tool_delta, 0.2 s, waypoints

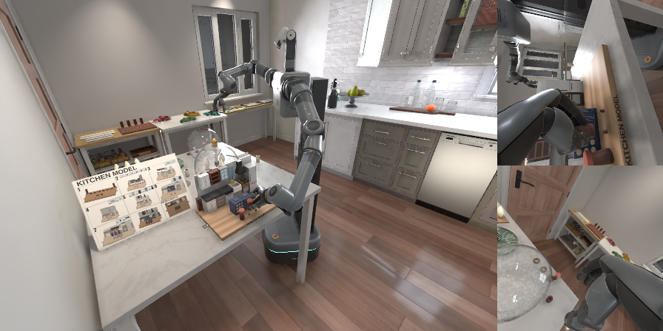R -230 323 1576, -1 100 0, -81 -1 58, 61, tips 16 8 124, 27 85 125, 6 86 124, -13 40 66. L -11 586 764, -69 70 17, -15 9 -98, 13, tips 17 -31 123, 25 -59 125, 6 -62 124, -14 -43 56. Base. Camera 1524, -2 45 89, 100 5 0

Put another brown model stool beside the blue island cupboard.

R500500500500500500501t500499500i500500500m500500500r500500499 L504504515500500499487t501487496i500506498m500508497r500500500 B500500500
